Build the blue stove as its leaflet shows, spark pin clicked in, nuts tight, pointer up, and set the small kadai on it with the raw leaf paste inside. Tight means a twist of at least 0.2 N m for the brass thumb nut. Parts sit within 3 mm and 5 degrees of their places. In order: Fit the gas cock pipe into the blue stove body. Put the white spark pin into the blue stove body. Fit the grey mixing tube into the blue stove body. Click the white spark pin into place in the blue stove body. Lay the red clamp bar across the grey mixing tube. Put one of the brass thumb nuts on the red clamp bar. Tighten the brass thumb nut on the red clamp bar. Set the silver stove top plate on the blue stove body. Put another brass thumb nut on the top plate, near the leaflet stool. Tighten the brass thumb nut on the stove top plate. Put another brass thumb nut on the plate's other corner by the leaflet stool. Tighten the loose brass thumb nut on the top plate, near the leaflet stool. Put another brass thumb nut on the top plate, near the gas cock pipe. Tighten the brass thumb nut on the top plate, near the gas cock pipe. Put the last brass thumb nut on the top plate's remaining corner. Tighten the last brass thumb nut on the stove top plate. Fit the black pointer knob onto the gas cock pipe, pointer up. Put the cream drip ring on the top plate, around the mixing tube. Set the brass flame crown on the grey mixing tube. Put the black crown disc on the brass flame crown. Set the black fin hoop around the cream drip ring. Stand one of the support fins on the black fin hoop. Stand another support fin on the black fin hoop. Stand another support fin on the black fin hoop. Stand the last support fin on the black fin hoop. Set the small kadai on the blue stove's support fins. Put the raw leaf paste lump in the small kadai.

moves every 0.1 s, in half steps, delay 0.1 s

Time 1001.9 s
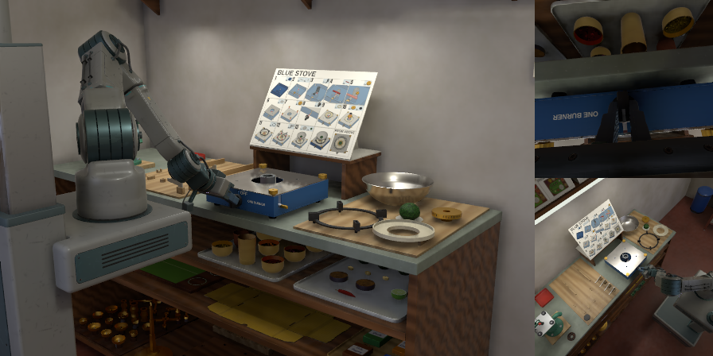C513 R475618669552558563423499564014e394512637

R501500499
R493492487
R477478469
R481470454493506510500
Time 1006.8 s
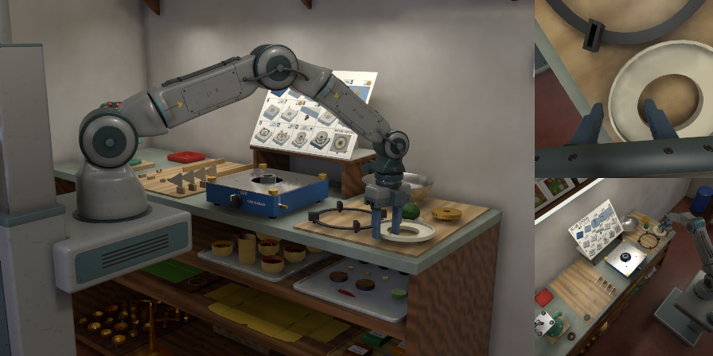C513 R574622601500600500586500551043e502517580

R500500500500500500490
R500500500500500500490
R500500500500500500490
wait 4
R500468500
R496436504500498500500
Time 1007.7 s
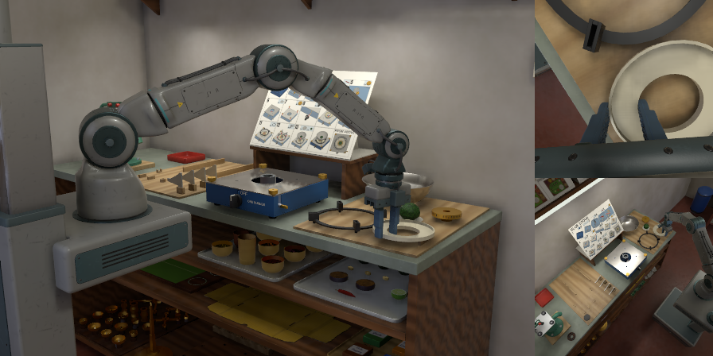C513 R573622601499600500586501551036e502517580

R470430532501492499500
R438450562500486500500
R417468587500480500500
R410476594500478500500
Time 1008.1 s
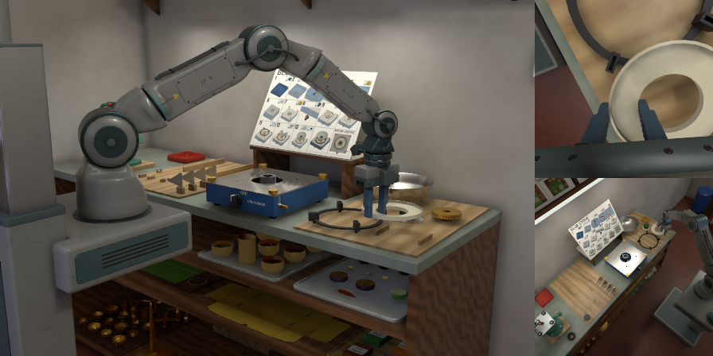C513 R565610610500600500582500557036e496507582

R407482597500476500500
R407482597500476500500
R407482597501476501500
R406482595501478501500
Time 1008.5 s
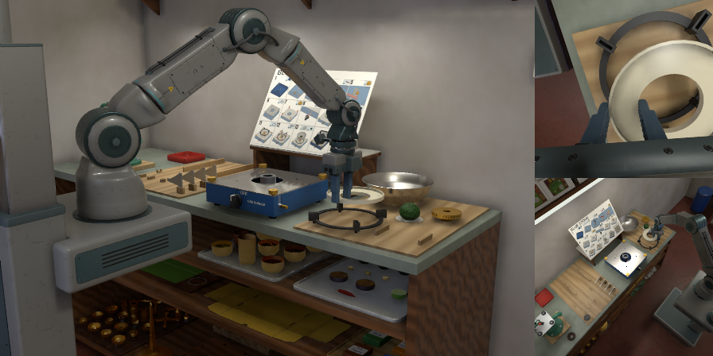C513 R546606630500600500571500570036e486498590

R406484595500478500500
R407484597501476499500e450482546
R407484597503476500500
R409482595501478501500
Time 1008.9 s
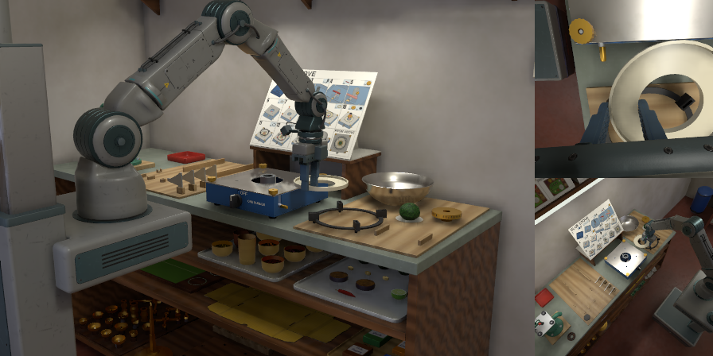C513 R527603650500600501559500581036e476493599

R409482595500478500500
R407484597501476499500
R406484598503476500500
R413486591501478501500
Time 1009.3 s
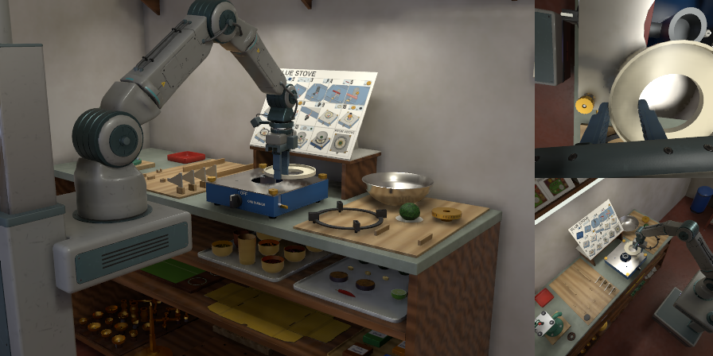C513 R507599670500600501544499590036e467492608

R432498571500484500500
R456508546501490499500
R478508520
R494502506501498501500
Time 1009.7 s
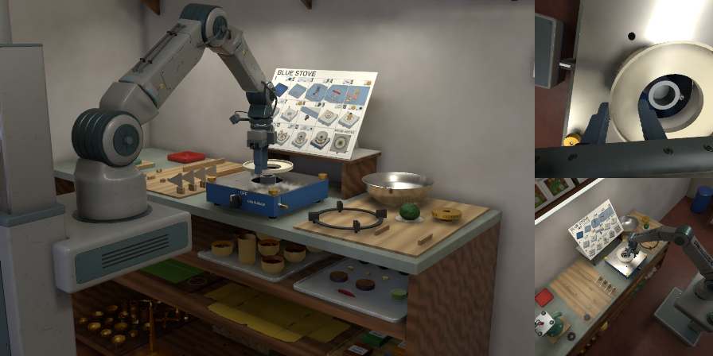C513 R494599683500600501535499594036e461494615

R500500500
hold
R500502500
R501518496
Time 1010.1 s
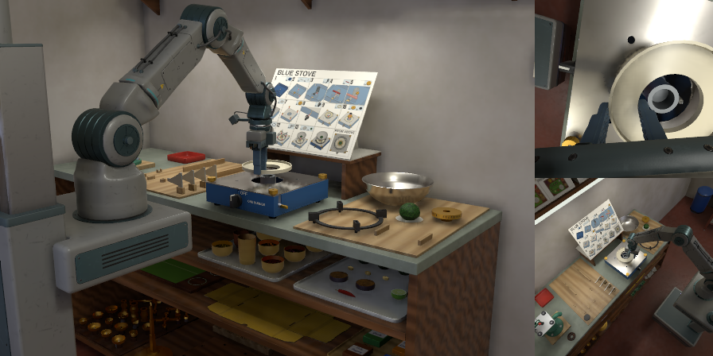C513 R494600684499600501534499594036e462495615

R503532494500502500500
R501532496
R501520499
R500512500
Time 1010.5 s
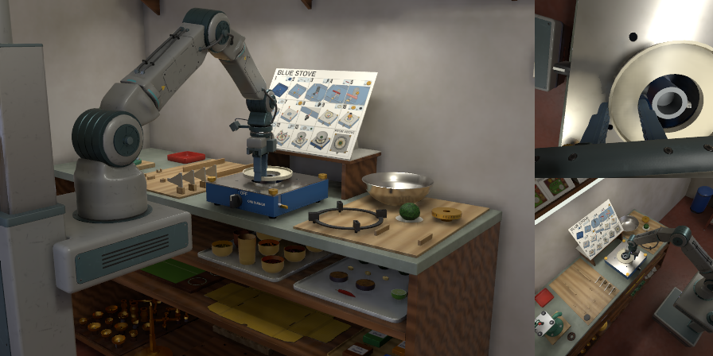C513 R495605683499600501535499594036e463497617

R500510500
R500510500
R500512500
R500510500
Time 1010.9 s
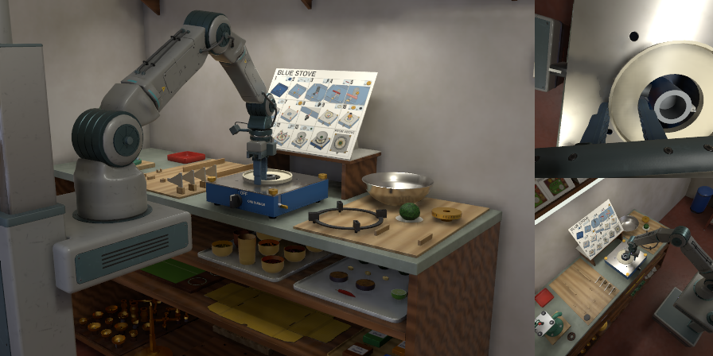C513 R495608683499600501535499594036e463498617

R500508500
hold
hold
R500500500
hold
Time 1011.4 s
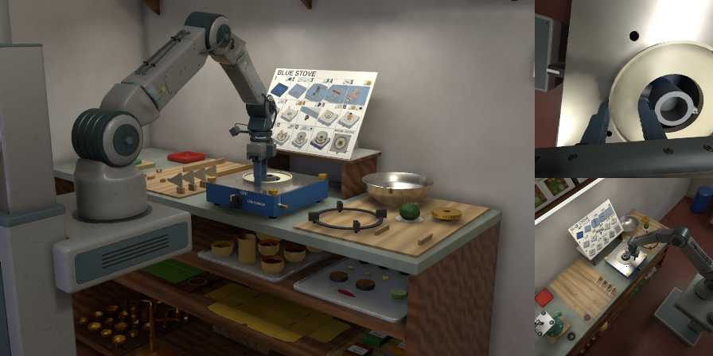C513 R495608683499600501535499594036e463499618

hold
hold
R500500500500500500514
R500500500500500500507
hold
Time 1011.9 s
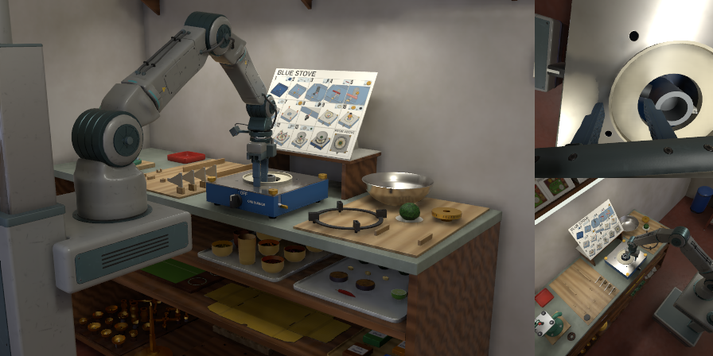C513 R495608683499600501535499594048e463499618

hold
R500490500
R500462500
R512444487
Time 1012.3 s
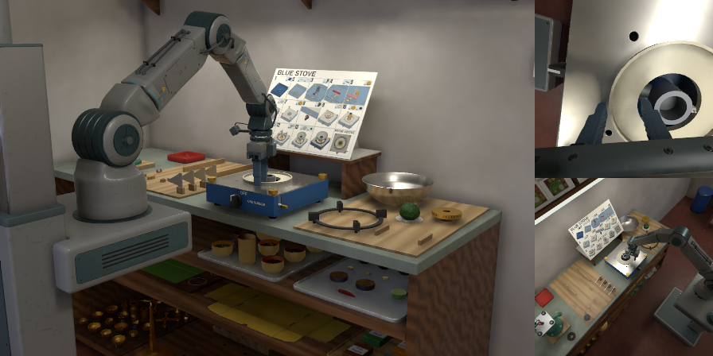C513 R495607683499600501535499594043e463499618

R541456457
R571482429
R589498413
R591506407
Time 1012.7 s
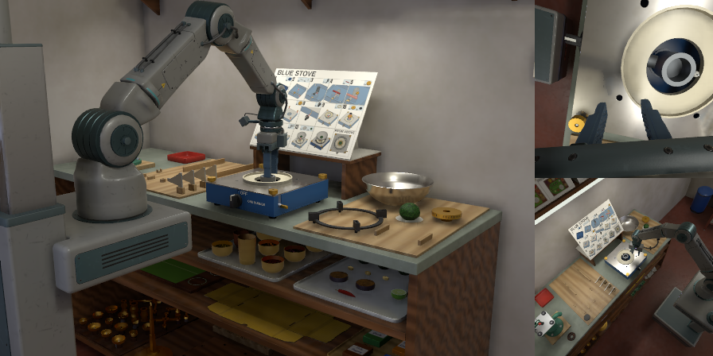C513 R505600673499600501535499594043e466493611

R593508406
R594510407
R594510407
R593510406
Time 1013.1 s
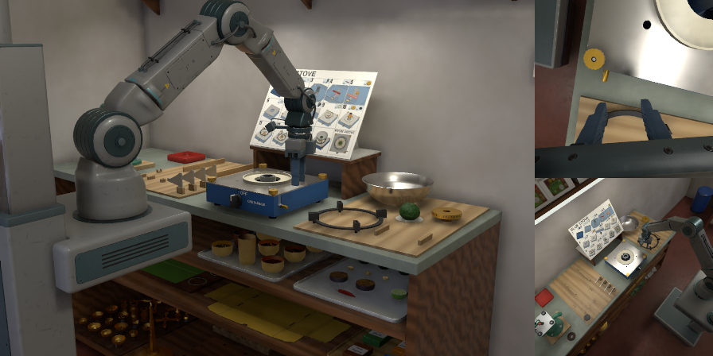C513 R524602654499600501535499594043e475493600

R593508406
R586508413
R569508431e529516470
R548504452
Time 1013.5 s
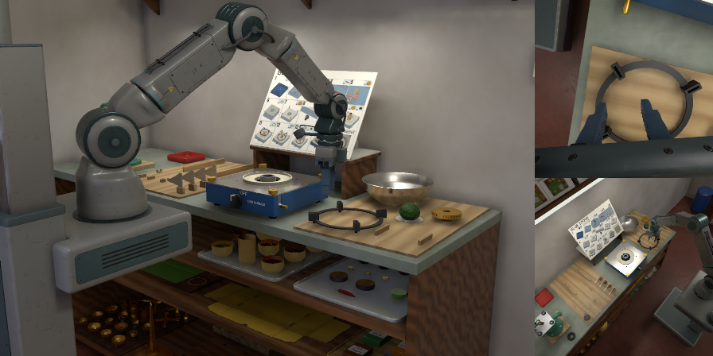C513 R542603635499600501535499594043e485495590

R524502478
R507500493
R500500500
hold
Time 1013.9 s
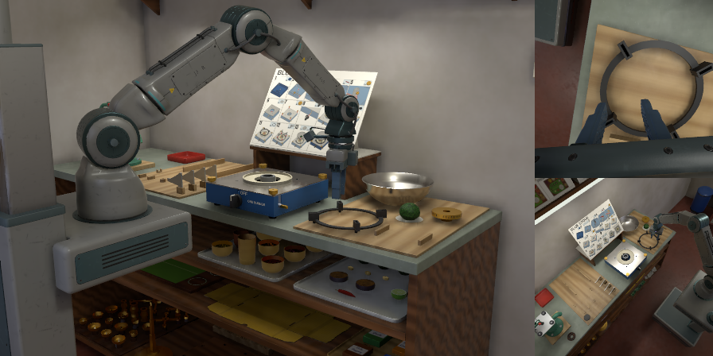C513 R547604630499600501535499594043e487497587

hold
hold
B505500500
B516500500
B529500500
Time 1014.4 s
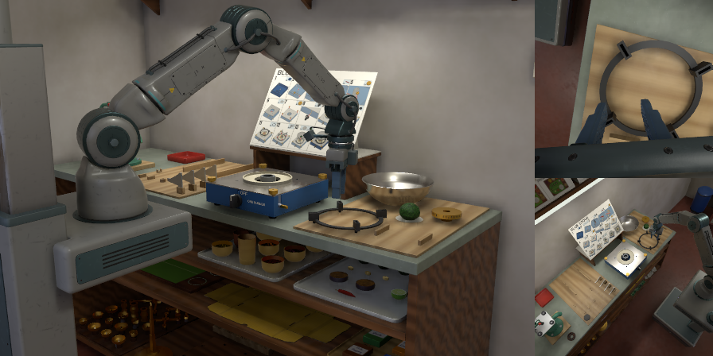C513 R548603631500600501535499594043e488497587

B542500499
B552500499
B560500499
B565500499
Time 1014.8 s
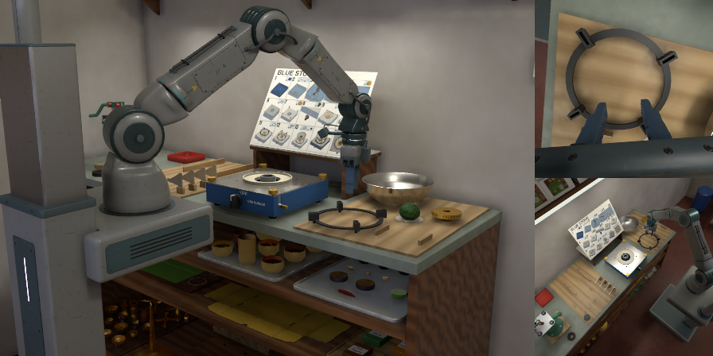C513 R560604645500600501535499594043e498497599

B567500499
B566500499
B561500500
B554500500
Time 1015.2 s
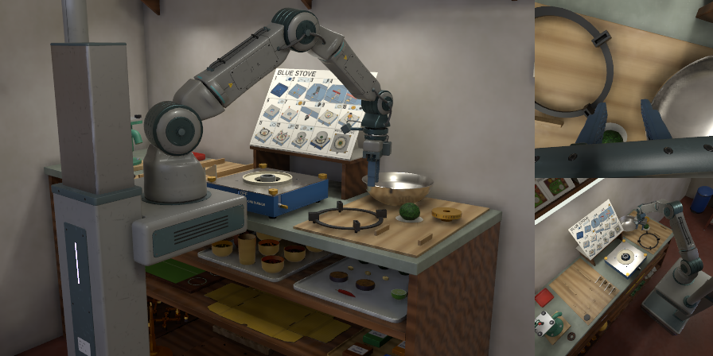C513 R578604665499600501536499593043e516497620

B545500500
B534500499
B521500500
hold
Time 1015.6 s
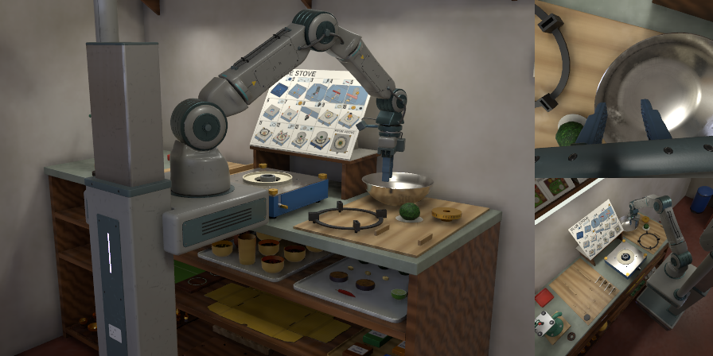C513 R589604679499600501536500593043e529497634

hold
hold
hold
hold
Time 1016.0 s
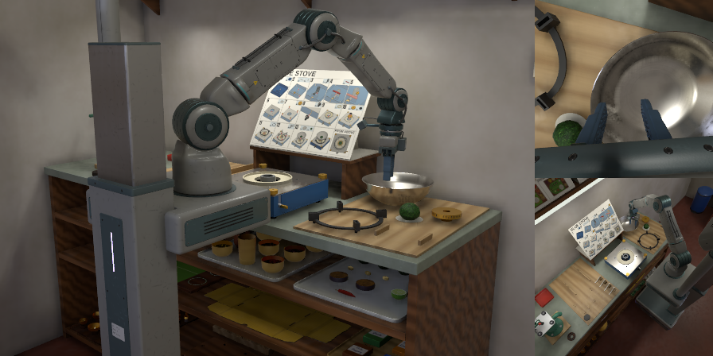C513 R590604679499600501536499593043e530497636

hold
R524498475500502500540
R550496448500502500540
R576496421500504500540
